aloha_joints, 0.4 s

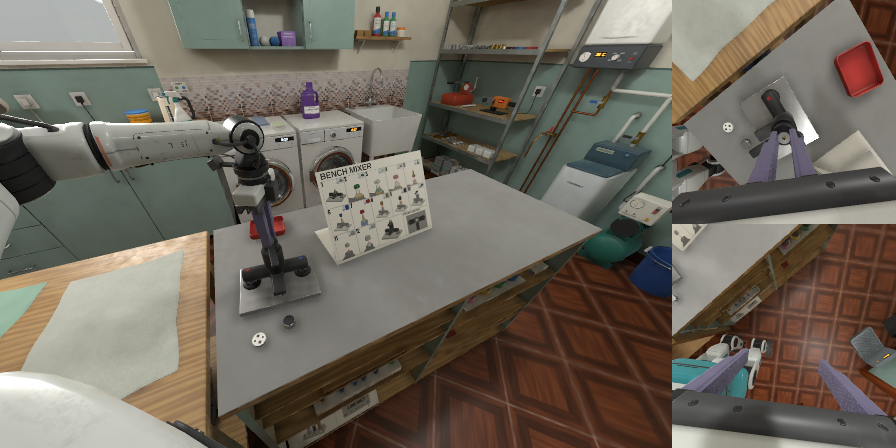R joints 10 132 23 109 -39 102 -150, 290 -332 431, 0 0 -100, 0 -100 0, 128. L joints 110 58 -112 91 -80 85 -42, 489 362 172, 0 0 -100, 95 31 0, 21. Torso joints 376. Base. Head 22 38. Camera 150 33 558, 73 30 -61, 38 -93 0
[1.918, 1.015, -1.961, 1.585, -1.388, 1.481, -0.733, 0.16, 0.169, 2.300, 0.402, 1.905, -0.673, 1.775, -2.615, 1.00, 0.376, 0.000, 0.000, 0.000, 0.389, 0.662]

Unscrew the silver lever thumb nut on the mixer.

[1.941, 1.012, -1.995, 1.584, -1.373, 1.465, 0.153, 0.00, 0.169, 2.300, 0.402, 1.906, -0.673, 1.773, -2.614, 1.00, 0.377, 0.000, 0.000, 0.000, 0.387, 0.662]
